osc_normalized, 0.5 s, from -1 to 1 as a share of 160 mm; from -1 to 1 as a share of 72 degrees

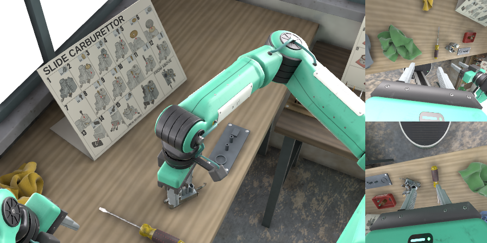R 475 14 197, 1 0 -100, -18 98 0, 52. L 529 285 319, -1 -37 -93, 1 -93 37, 60. Base. Camera 139 433 1053, 40 -51 -76, -79 -61 -1

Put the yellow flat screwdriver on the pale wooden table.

[-0.019, -0.025, 0.072, 0.000, 0.000, 0.000, 0.05, 0.000, 0.000, 0.000, 0.000, 0.000, 0.000, -0.09, 0.000, 0.000, 0.000]
